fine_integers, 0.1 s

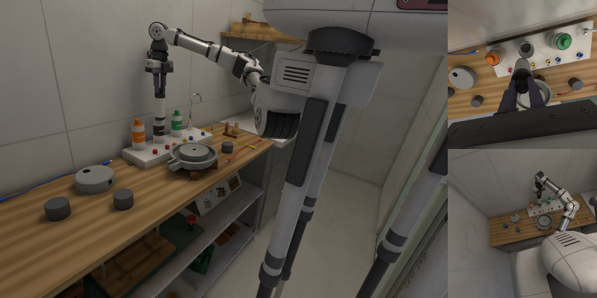R 805 -87 1102, 0 1 -100, -2 -100 -1, 21. Base. Camera 29 607 1325, 47 -77 -43, -82 -56 10
80525,-8658,110201,-31342,341,-52,2052,0,0,0

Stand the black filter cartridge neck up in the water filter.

81359,-10493,110601,-31388,351,-97,18,1,3,1
